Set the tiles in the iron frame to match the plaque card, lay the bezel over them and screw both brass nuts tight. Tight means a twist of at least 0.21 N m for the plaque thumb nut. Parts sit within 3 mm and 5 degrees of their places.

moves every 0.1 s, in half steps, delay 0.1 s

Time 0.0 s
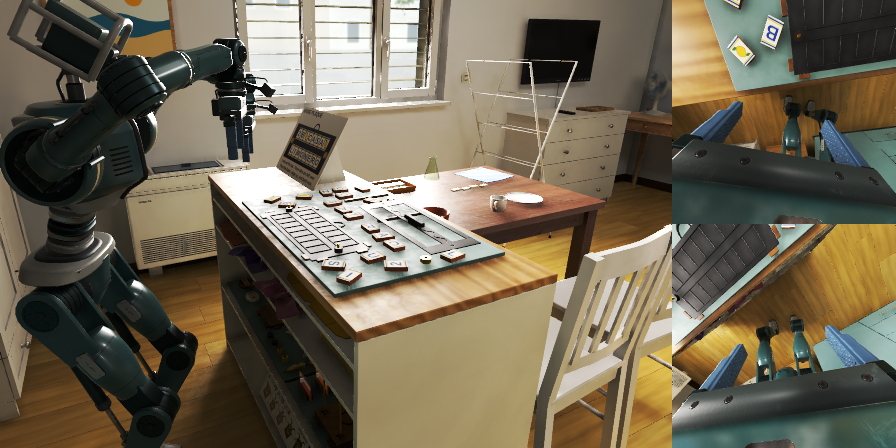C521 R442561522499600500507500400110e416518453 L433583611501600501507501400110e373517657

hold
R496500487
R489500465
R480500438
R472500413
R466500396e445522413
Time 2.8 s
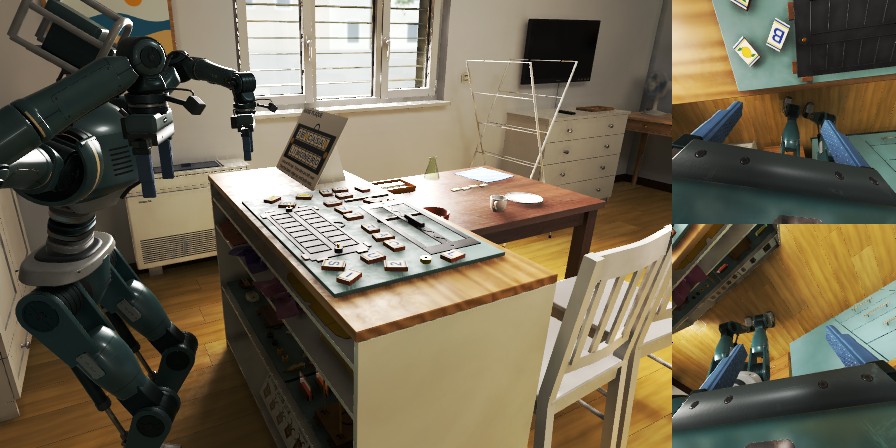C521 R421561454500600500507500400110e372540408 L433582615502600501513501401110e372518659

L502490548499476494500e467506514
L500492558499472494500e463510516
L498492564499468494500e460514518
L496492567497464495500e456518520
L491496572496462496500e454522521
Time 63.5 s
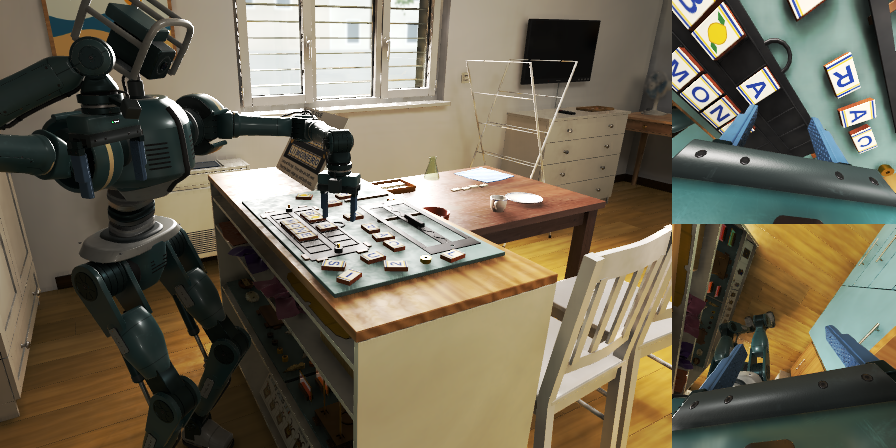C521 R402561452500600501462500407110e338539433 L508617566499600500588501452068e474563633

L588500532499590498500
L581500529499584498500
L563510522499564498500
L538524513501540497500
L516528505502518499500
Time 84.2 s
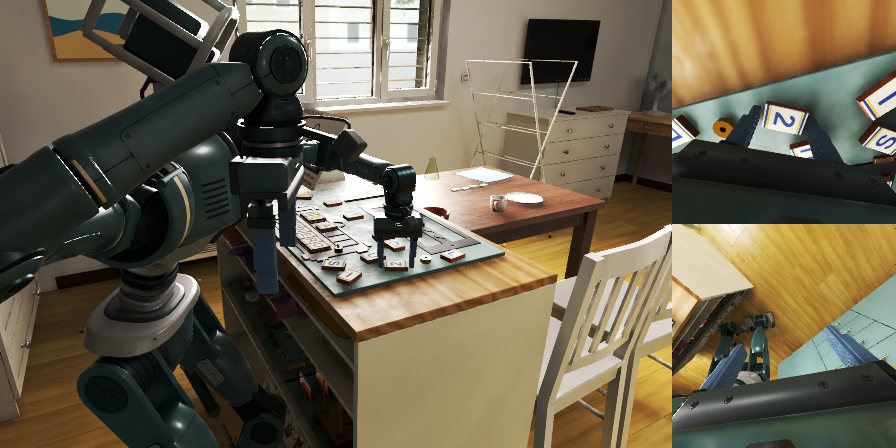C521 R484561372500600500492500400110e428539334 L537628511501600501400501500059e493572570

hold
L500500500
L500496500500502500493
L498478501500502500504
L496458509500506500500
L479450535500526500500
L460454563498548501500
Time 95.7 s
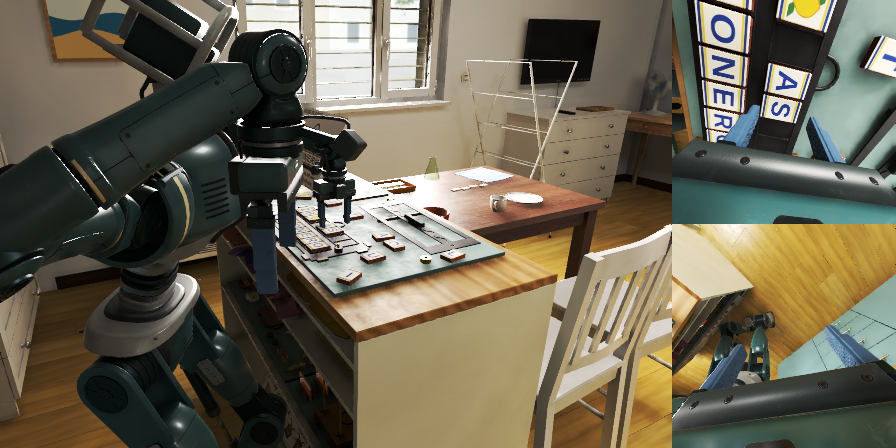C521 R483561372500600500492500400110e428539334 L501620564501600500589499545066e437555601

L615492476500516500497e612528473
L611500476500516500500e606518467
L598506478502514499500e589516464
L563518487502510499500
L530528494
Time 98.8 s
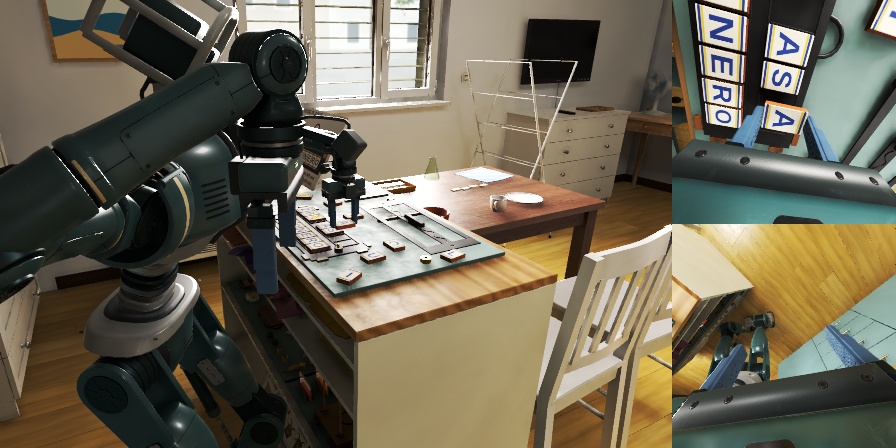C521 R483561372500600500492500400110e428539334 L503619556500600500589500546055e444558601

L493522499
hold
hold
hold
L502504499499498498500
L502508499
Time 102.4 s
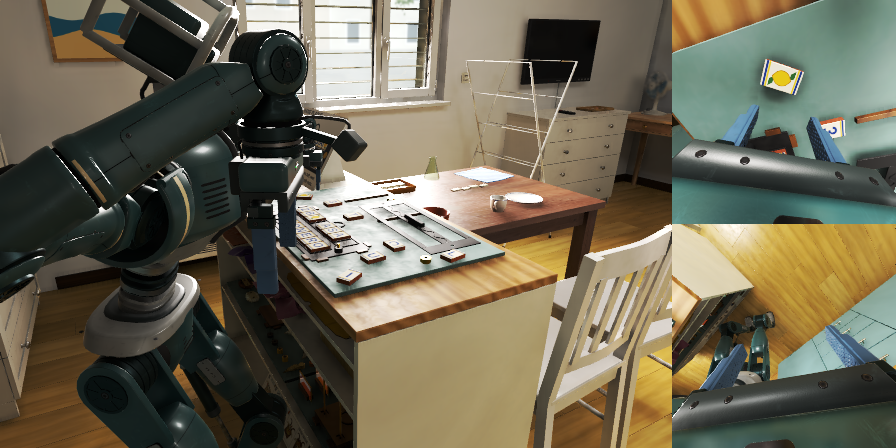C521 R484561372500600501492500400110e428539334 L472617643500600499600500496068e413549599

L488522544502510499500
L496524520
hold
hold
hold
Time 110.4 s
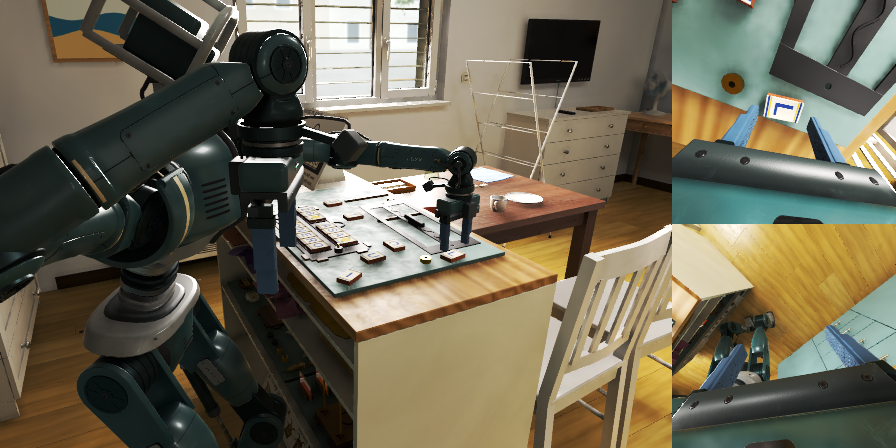C521 R484561372500600500492500400110e428539334 L575622526500600500579500561068e504566551

L500526500
L500518500
L500512500500500500482
L500506500
hold
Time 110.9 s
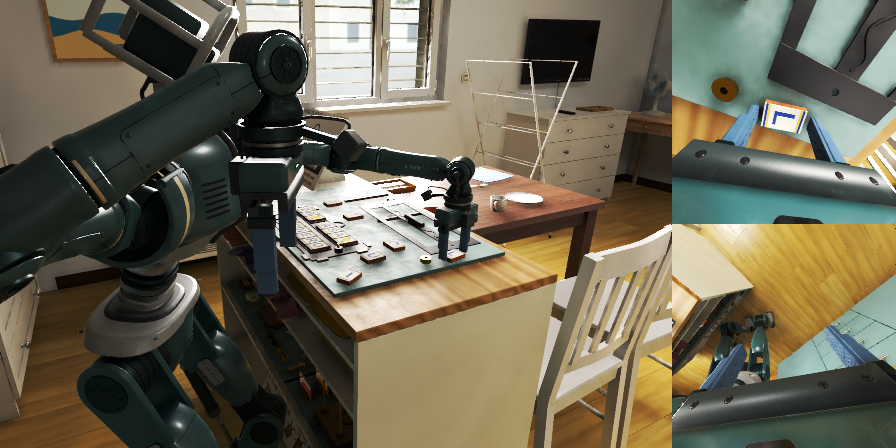C521 R484561372500600500492500400110e428539334 L574628526500600500579500561067e504568551

hold
L500496500
L498478501
L494456505500502500493
L470444521500502500504
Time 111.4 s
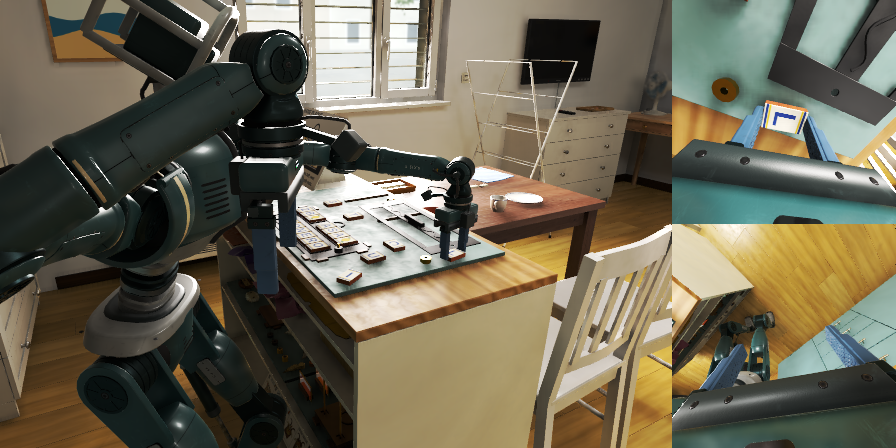C521 R484561372500600500492500400110e428539334 L574627526500600500579500561055e504568551

L441448538500502500500
L415470558501502502500
L401490565499504503500
L395502568499504503500
L394502569499504503500
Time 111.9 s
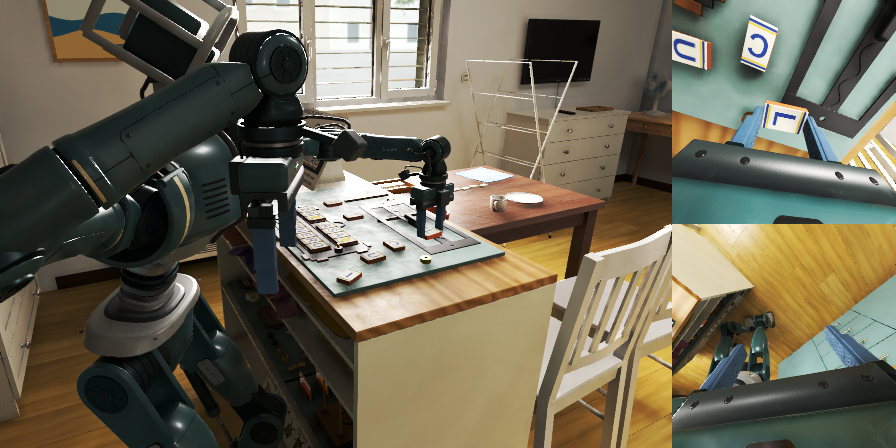C521 R484561372500600501492501400110e428539334 L555617538501600500581499559055e488565578

L394502569499504503500
L394502569499506503500
L396502570
L396502570499504503500
L394502569498504501500
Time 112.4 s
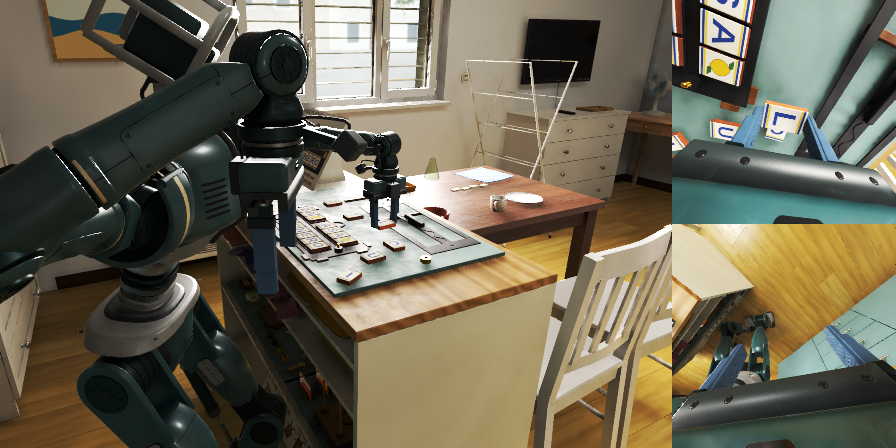C521 R484561372500600501492501400110e428539334 L527617556501600500583499556055e460562596

L395502568498504501500
L395502568499504503500
L395502568501504502500
L395502568500504500500e373468501
L397500567498506501500e374472489
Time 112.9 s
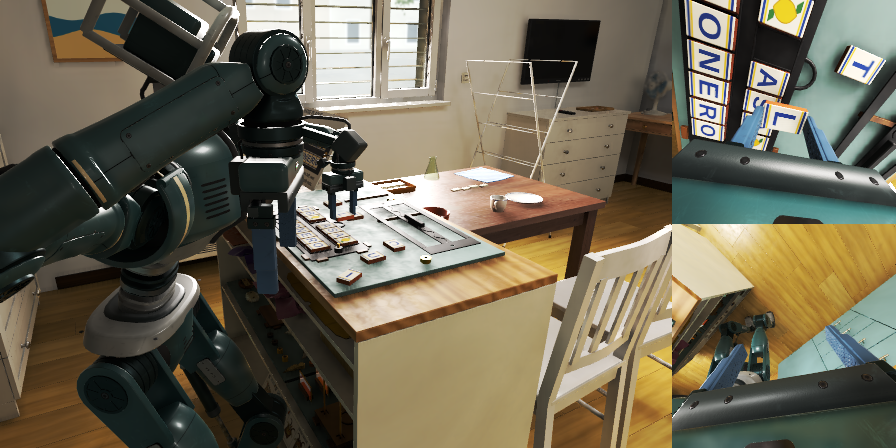C521 R484561372500600501492500400110e428539334 L502617572500600500585500553055e434554601

L399500566
L398502569500504500500
L398502569500504500500
L399500566500504500500e397478451
L410504561500504500500e416486453
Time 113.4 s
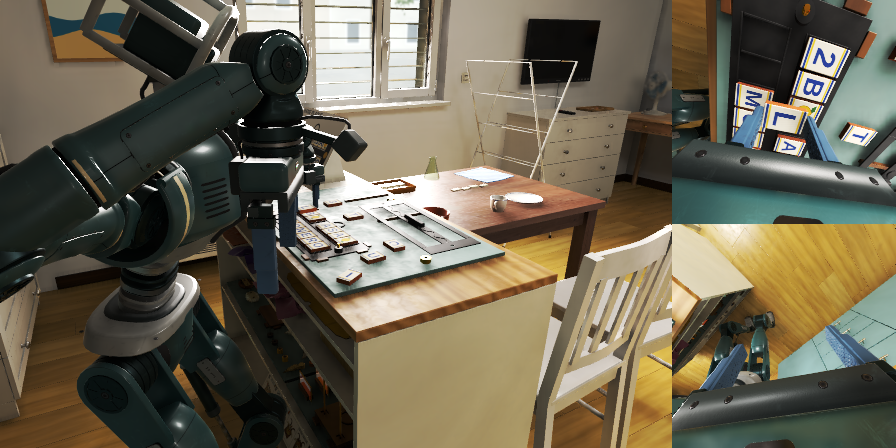C521 R484561372500600500492500400110e428539334 L474617590501600500587500549055e401545594

L423510552e437492460
L450522534501502502500
L477528516
L494520505
hold
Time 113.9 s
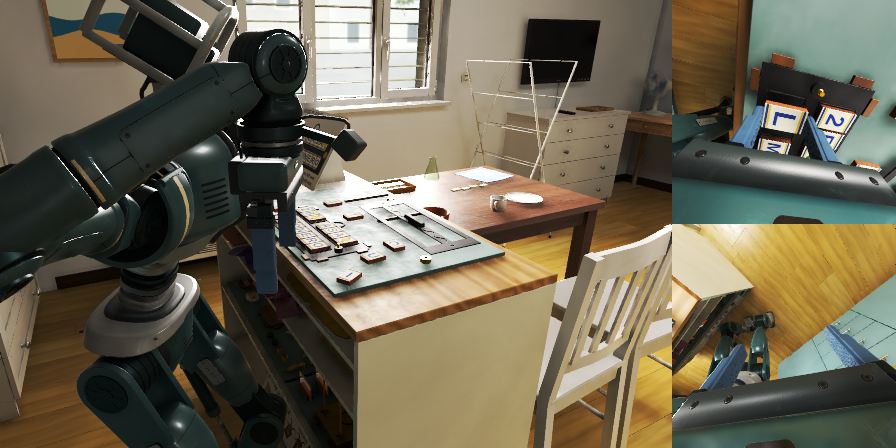C521 R484561372500600500492500400110e428539334 L456622601500600500589500547055e387543586

L500500500
hold
L500502500
L500504500500502500500
L499508503
L499514503
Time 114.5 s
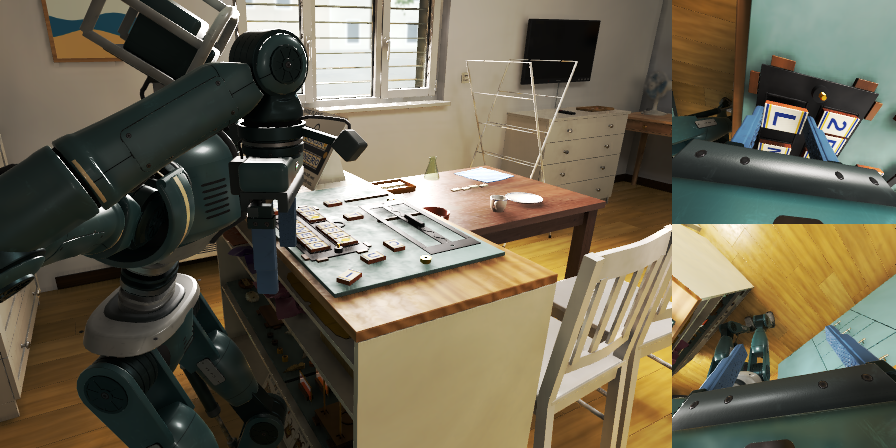C521 R484561372500600500492500400110e428539334 L456622601500600500589500546055e387543586

L500518500
L500516500
L500514500
hold
hold
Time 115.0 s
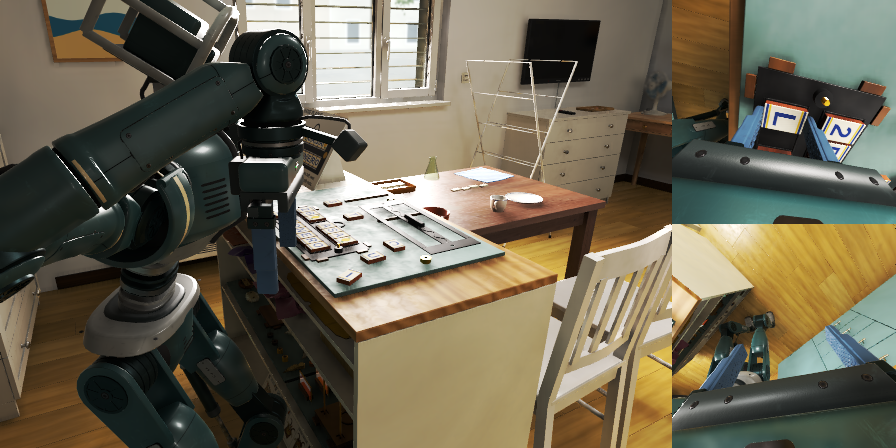C521 R484561372500600500492500400110e428539334 L456626601500600500589500546055e388544587

hold
L500504500498500501515
L500504500498500501511
L500502500
hold
L502486499
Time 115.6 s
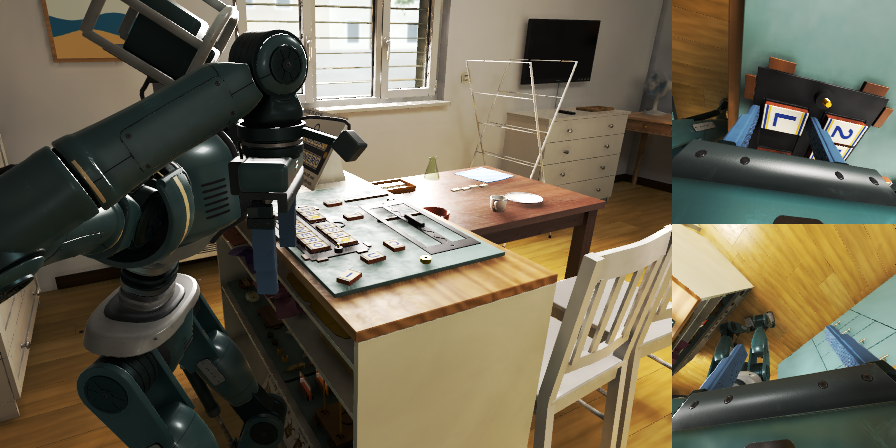C521 R484561372500600500492500400110e428539334 L456627601500600500589500546066e389544587

L501466497e489496492
L514456484500498500500e496498497
L541456462500494500505e518504513
L565468438500488500500
L575486422501486502500
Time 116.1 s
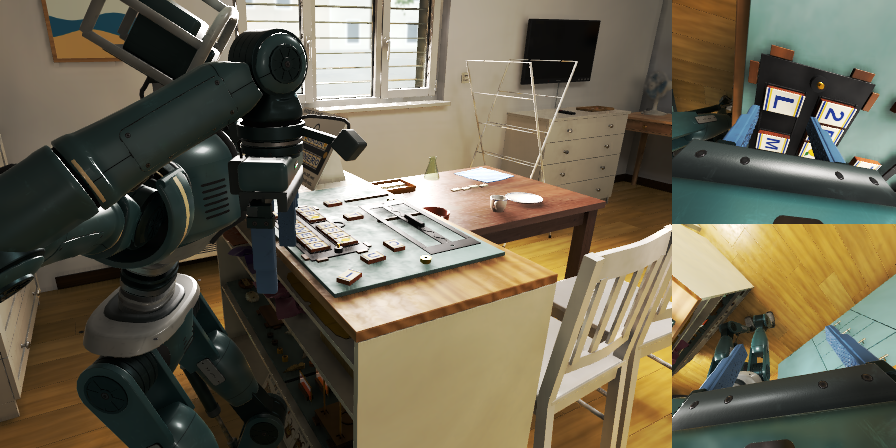C521 R483561372500600500492500400110e428539334 L462618596500600500587500549071e392544589

L577498412501486502497
L573500410500486500500
L569498410500484500500
L563498408500484500500
L562500404500484500500
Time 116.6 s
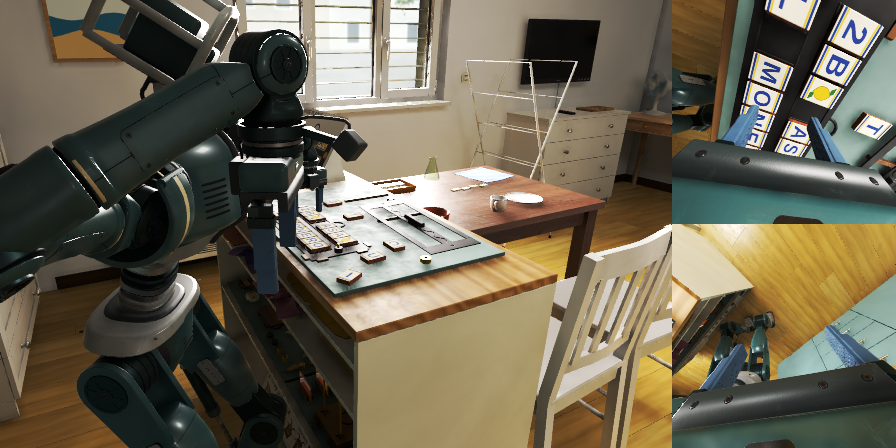C521 R484561372500600500492500400110e428539334 L481617575500600500581500559068e412547598

L556500402499486498500
L552500402500486500500
L547500398500484500500
L544500395500484500500
L538498396500486500500
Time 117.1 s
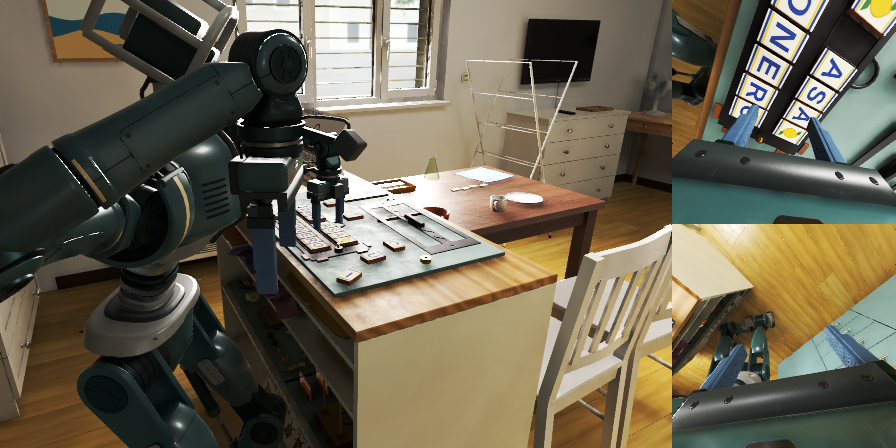C521 R484561372500600500492500400110e428539334 L496617549500600500572500570068e443557601

L534498394499486498500e620526453
L530500391501484497500e618524441
L527498388502484499500e616524428
L521500385500486500500e607524419
L516502389500486500500
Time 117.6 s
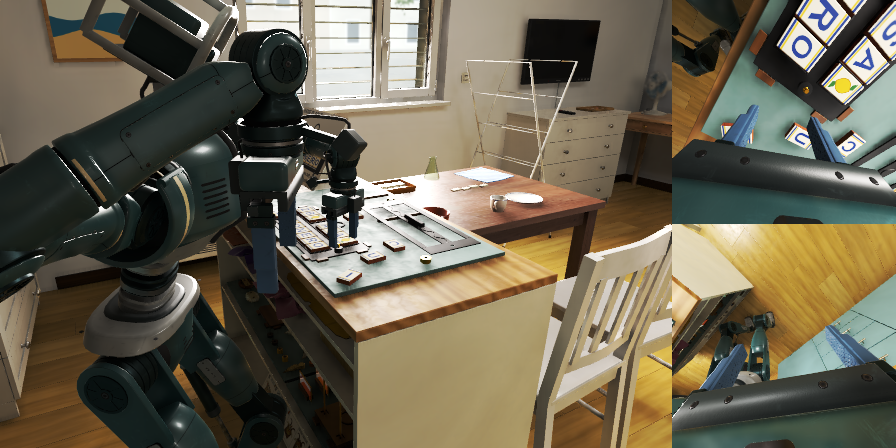C521 R484561372500600500492500400110e428539334 L506617520500600500561500579068e476566587

L512504398499486498500
L505512421499490498500
L503524456
L501526484498498501500
hold
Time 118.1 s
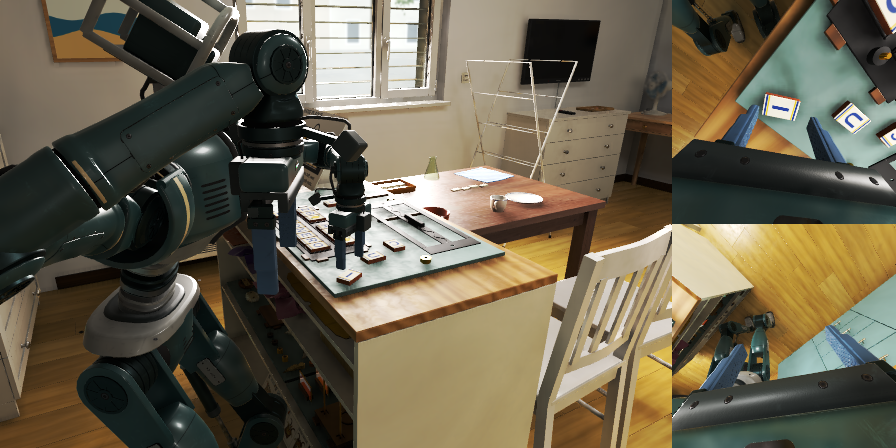C521 R484561372500600500492500400110e428539334 L509620496500600501553499585068e494571569

L500504500
hold
hold
L497512499
L496522500
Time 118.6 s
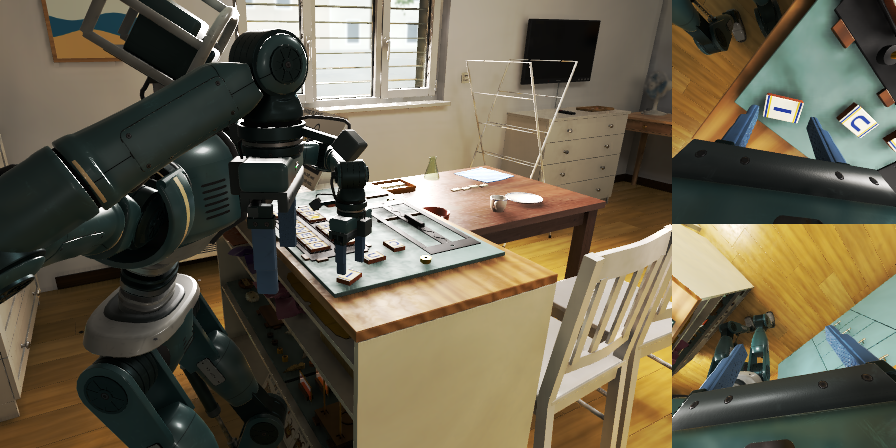C521 R484561372500600500492500400110e428539334 L509622496500600500553500585068e494572569

L497526499500502500500
L497524499
L499518498
L500512500498500501482
L500506500
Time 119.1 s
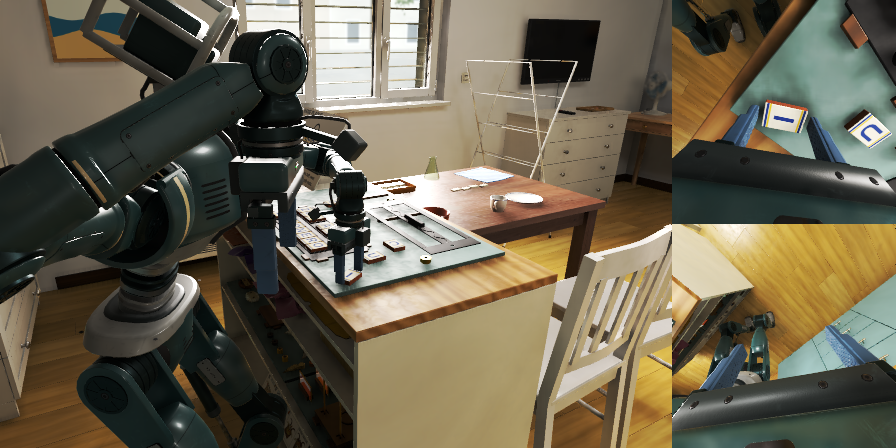C521 R484561372500600500492500400110e428539334 L509628496500600500554500584067e493575569

hold
hold
L500496500
L501476502
L500456509502502499493
